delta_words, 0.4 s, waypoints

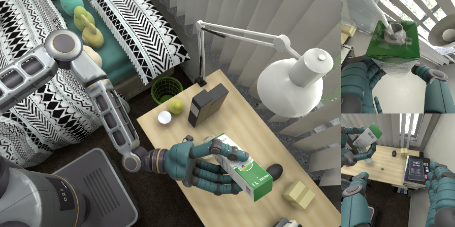R 147 689 -263, 58 57 58, 71 -1 -70, 202, tips 0 -119 232, 37 116 235, 0 116 235, -37 116 235. L 209 730 87, 96 -25 -10, -17 -84 52, 61, tips 0 44 231, 37 -39 234, 0 -46 234, -37 -47 235. Camera 1778, 0 94 34, 100 0 0

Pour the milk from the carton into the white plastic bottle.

R right 0i500500500m500500500r500500500 L left 1 up 6 away 10 tipnear 4 ccw 3 tipright 4 close 15t500485496i500507498m500511498r500509498
